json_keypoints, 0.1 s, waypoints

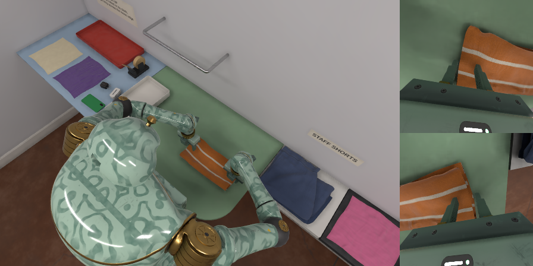R 422 -144 22, -1 7 -100, -2 -100 -7, 39. L 420 126 22, 0 -7 -100, -1 -100 7, 39. Base. Camera 17 -284 1129, 39 33 -86, 64 -77 -1
{"right": {"points": [422.7, -152.4, 141.5, 422.4, -114.5, 23.9, 421.1, -173.4, 19.8]}, "left": {"points": [420.6, 134.6, 142.0, 420.3, 96.8, 24.3, 420.7, 155.7, 20.2]}, "base": [0.0, 0.0, 0.000]}

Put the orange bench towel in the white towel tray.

{"right": {"points": [422.2, -151.0, 139.0, 422.5, -114.0, 21.1, 421.2, -172.8, 17.4]}, "left": {"points": [420.0, 133.3, 139.8, 419.9, 95.4, 22.1, 420.9, 154.2, 18.0]}, "base": [-0.4, 0.0, 0.000]}
